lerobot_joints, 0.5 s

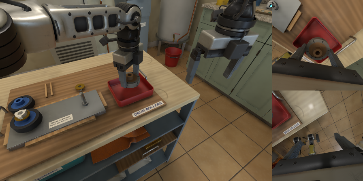R joints -26 129 32 115 -58 76 -139, 375 -276 163, 0 0 -100, 0 -100 0, 110. L joints 101 -8 -106 50 -69 84 -77, 512 -69 82, 0 -1 -100, 74 -68 0, 73. Torso joints 308. Base. Camera 121 -16 386, 72 -14 -68, -19 -98 0
{"right_j1.pos": -25.8, "right_j2.pos": 128.6, "right_j3.pos": 32.3, "right_j4.pos": 115.4, "right_j5.pos": -58.4, "right_j6.pos": 76.4, "right_j7.pos": -139.1, "right_grip.pos": 100, "left_j1.pos": 101.4, "left_j2.pos": -8.5, "left_j3.pos": -106.2, "left_j4.pos": 50.2, "left_j5.pos": -69.5, "left_j6.pos": 83.8, "left_j7.pos": -76.6, "left_grip.pos": 67, "t1.pos": 308.2, "forward.pos": 0.0, "left.pos": 0.0, "turn_left.pos": 0.0}

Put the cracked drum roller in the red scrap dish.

{"right_j1.pos": -25.9, "right_j2.pos": 128.6, "right_j3.pos": 32.3, "right_j4.pos": 115.4, "right_j5.pos": -58.4, "right_j6.pos": 76.4, "right_j7.pos": -139.1, "right_grip.pos": 100, "left_j1.pos": 98.0, "left_j2.pos": -8.3, "left_j3.pos": -107.8, "left_j4.pos": 51.2, "left_j5.pos": -71.4, "left_j6.pos": 80.4, "left_j7.pos": -76.0, "left_grip.pos": 58, "t1.pos": 308.2, "forward.pos": -0.1, "left.pos": -0.1, "turn_left.pos": 0.0}
